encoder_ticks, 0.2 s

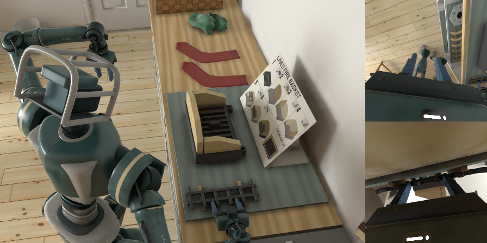R joints 121 133 -144 108 -47 50 -95, 293 -393 33, 65 64 -42, -70 71 0, 81. L joints 131 61 -110 116 -65 96 69, 373 259 284, 0 -1 -100, 27 -96 1, 46. Torso joints 394. Base. Camera -328 -665 1225, 54 40 -74, 59 -81 -1
3430,3561,409,3278,1512,2617,964,81,3536,2737,794,3373,1304,3135,2836,46,394,0,0,2048

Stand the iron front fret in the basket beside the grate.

3430,3561,409,3278,1512,2617,965,41,3536,2737,794,3373,1304,3135,2836,46,394,0,0,2048
